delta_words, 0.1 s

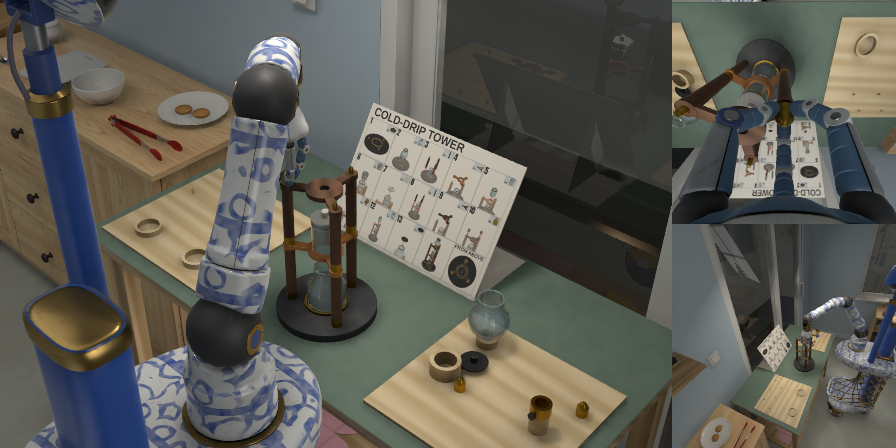R -108 937 1507, 0 100 0, -27 0 96, 15, tips 0 -14 146, 13 8 146, -15 8 147. Base. Camera 1256, -1 57 82, 100 1 0

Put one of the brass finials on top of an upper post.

R down 4 close 15t499512494i485493492m517488490
